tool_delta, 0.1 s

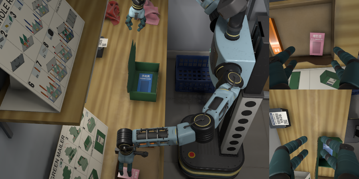R -36 1164 1373, -13 99 2, 98 13 -13, 30, tips 19 -23 131, 19 23 131, -19 23 131, -19 -23 131. L -73 1323 631, 1 100 1, -18 2 -98, 87, tips 19 51 131, 19 -51 131, -19 -51 131, -19 51 131. Base. Camera 2235, -3 78 62, 100 3 0

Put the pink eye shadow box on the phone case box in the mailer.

R500500500500500500499t500500500i500500500m500500500r500500500 L500511501499500504501t500501500i500500500m500500500r500501500
